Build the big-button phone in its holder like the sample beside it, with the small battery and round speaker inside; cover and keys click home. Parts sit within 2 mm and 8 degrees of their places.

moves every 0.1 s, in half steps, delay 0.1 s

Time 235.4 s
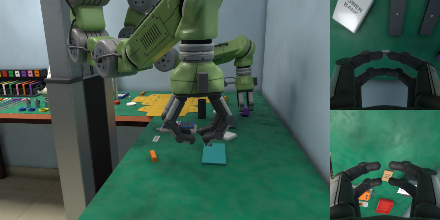C516 R518550371500600500599500511014t518485630i518515630m482514630r482486630e474515427 L582580518509600500516499599009t518513631i518488631m482494630r482506630e504527543

hold
hold
B494498500
B484496500
B471493500
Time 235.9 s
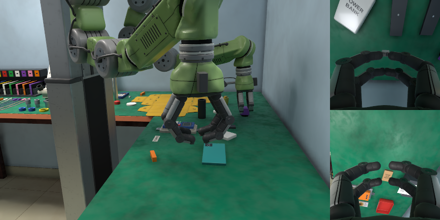C516 R518550371500600500599500511014t518485630i518515630m482514630r482486630e473515427 L582580518509600499516500599009t518513631i518488631m482494630r482506630e503527543

B460490501
B450487501
B443485501
B438484500
B436483501
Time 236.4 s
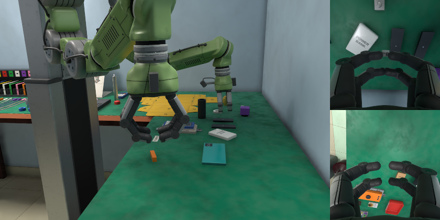C516 R495550373500600500599500511014t518485630i518515630m482514630r482486630e450515430 L559580521509600499516500599009t518513631i518488631m482494630r482506630e480527545

B436483501
B438484501
B442485500
B448487500
B456489501
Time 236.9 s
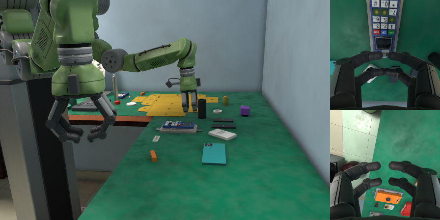C516 R461550376500600500599500512014t518485630i518515630m482514630r482486630e417515432 L525580523509600499516500599009t518513631i518488631m482494630r482506630e447527548

B466491501
B478494500
B490497500
hold
hold
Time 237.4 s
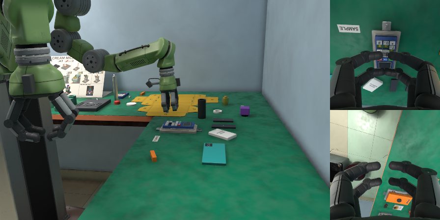C516 R445550378501600500599499512014t518485630i518515630m482514630r482486630e401515433 L508579525509600499516500599009t518513631i518488631m482494630r482506630e431527549

hold
hold
hold
hold
hold
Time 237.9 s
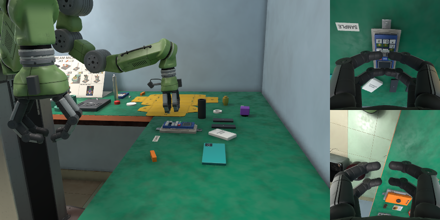C516 R446550378500600500599500512014t518485630i518515630m482514630r482486630e401515434 L509580525509600499515500599009t518513631i518488631m482494630r482506630e431527549

hold
L504524501
L507544502
L505548502
L505534502499502498500
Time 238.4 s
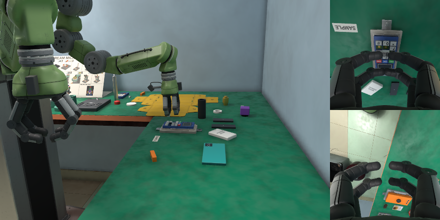C516 R446550377500600500599500512014t518485630i518515630m482514630r482486630e401515433 L510585525508600499516500599009t518513631i518488631m482494630r482506630e431529549

L501518502
hold
L498500501
hold
hold
hold
